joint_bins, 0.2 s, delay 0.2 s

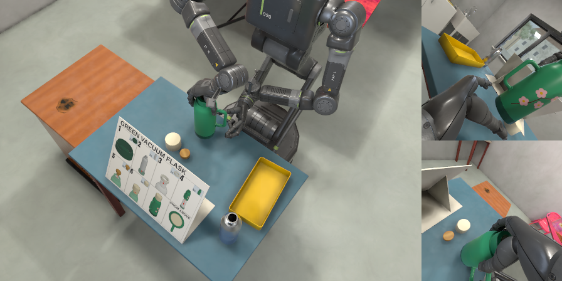R joints 106 -1 -114 76 96 -102 155, 479 -27 971, 0 3 -100, 12 -99 -3, 72, tips 15 0 125, 21 85 126, 4 89 125, -13 87 121, -27 84 109. L joints 12 15 -74 92 105 80 8, 403 11 814, 88 -48 -4, -48 -88 0, 96, tips 15 12 123, 23 -106 124, 6 -106 125, -10 -41 66, -22 -40 59. Torso joints 309. Base. Camera 1032 419 1926, -42 -30 -86, -62 79 2

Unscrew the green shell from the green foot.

128 128 128 128 128 128 128 153 128 128 128 128 128 128 128 128 128 128 128 128 128 128 128 134 121 130 118 130 125 129 255 128 128 128 128 128 128 128 128 128 128 128 128 128 128 128 128 128 128 128
